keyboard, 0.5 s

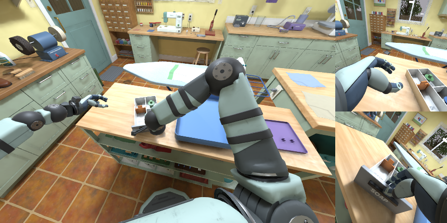R -110 512 347, -22 97 11, -18 -15 97, 9, tips 12 32 105, 18 53 106, 2 53 106, -8 34 55. L -329 418 422, 75 58 33, 41 0 -91, 36, tips 13 -15 105, 20 -64 105, 5 -64 105, -8 -34 56. Base. Head -14 49. Camera 1407, 0 76 65, 100 0 0

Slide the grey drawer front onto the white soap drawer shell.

R> d1 r15 z6 thumb 0 -6 0 index 0 6 0 middle 0 6 1
